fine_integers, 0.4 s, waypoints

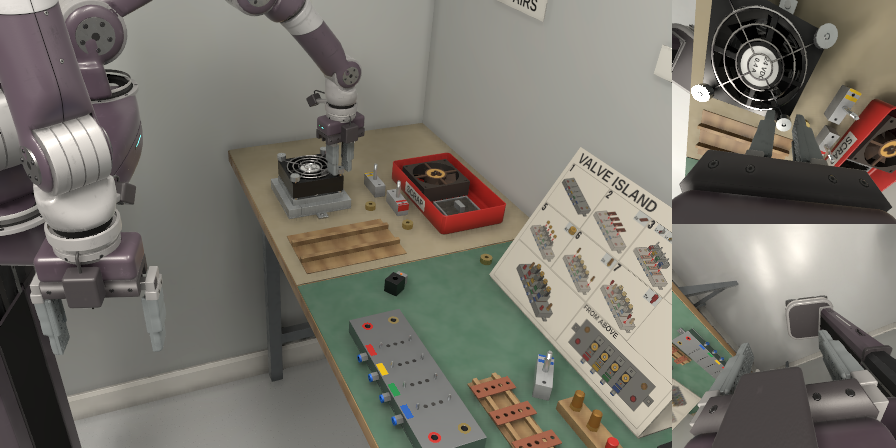R 218 -343 299, 0 0 -100, -100 -6 0, 94. L 481 427 102, 0 0 -100, 84 54 0, 27. Base. Camera 452 -876 799, 2 84 -55, 100 0 2
21806,-34346,29947,-22909,21478,-68,9400,48139,42728,10198,-15129,-27523,-31,2653,0,0,0

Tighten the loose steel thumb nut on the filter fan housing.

21801,-34326,29954,-22913,21482,-71,9400,48169,42707,10147,-907,-31446,-35,2595,5,-1,-2
